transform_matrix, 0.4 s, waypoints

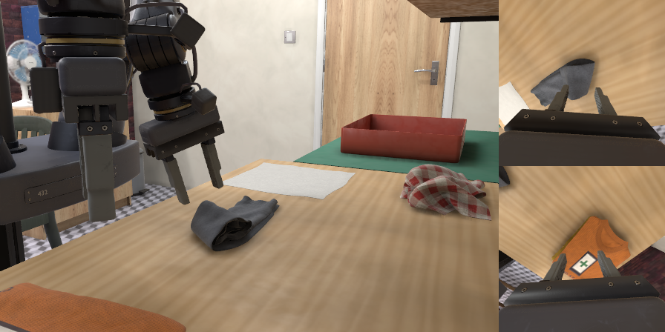R 529 -300 163, 0 0 -100, 77 -64 0, 60. L 454 -17 90, 15 23 -96, -49 -83 -28, 50. Base. Camera 831 -595 281, -44 87 -22, 89 45 0
right matrix: 0.643 0.766 -0.001 0.529 0.766 -0.643 0.000 -0.300 -0.001 0.000 -1.000 0.163; gripper: 0.060
left matrix: 0.858 -0.493 0.146 0.454 -0.514 -0.825 0.234 -0.017 0.005 -0.276 -0.961 0.090; gripper: 0.050
base: 0.000 0.000 0.000

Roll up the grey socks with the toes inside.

right matrix: 0.643 0.766 0.000 0.529 0.766 -0.643 0.000 -0.300 0.000 0.000 -1.000 0.163
left matrix: 0.832 -0.533 0.155 0.461 -0.555 -0.800 0.229 -0.007 0.002 -0.277 -0.961 0.034
